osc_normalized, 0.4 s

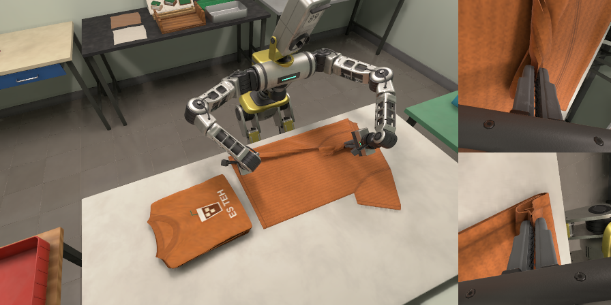R 313 -351 35, -66 0 -75, -75 1 66, 4. L 437 155 41, -61 0 -79, -79 0 61, 4. Base. Camera 933 -597 912, -60 20 -78, 37 93 -4

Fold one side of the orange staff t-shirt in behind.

[-0.034, -0.001, -0.022, 0.000, 0.000, 0.000, 0.92, -0.059, -0.002, -0.054, 0.000, 0.000, 0.000, 0.92, 0.000, 0.000, 0.000]
